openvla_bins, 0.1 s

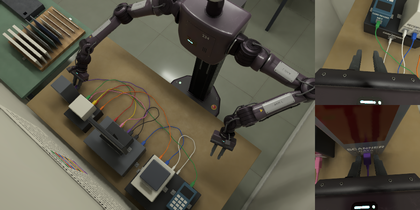R -515 -122 1595, -39 73 56, -77 -59 24, 29. L 287 247 1242, -27 82 50, -90 -39 16, 27. Base. Camera 1475, -1 -36 -93

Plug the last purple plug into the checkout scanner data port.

130 124 125 127 127 129 67 128 128 128 128 128 128 62 128 128 128
